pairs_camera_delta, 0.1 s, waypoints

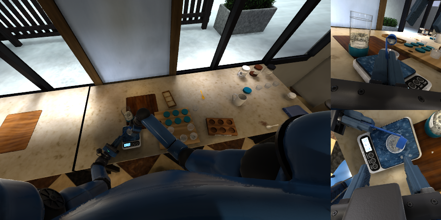R -214 135 820, -42 49 76, 0 -84 54, 66. L -324 203 865, 52 -76 39, 85 43 -30, 6. Base. Head -10 57. Camera 922, 0 -54 -84

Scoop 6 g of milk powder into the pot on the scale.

R: position x=-1 y=+0 z=+0 | L: position x=+0 y=+0 z=+0 rotation rx=-0.1 ry=+0.0 rz=+0.1 grip=-6 | base forward=+0 left=+0 turn_left=+0.0 | head pan=+0.0 tilt=-0.9
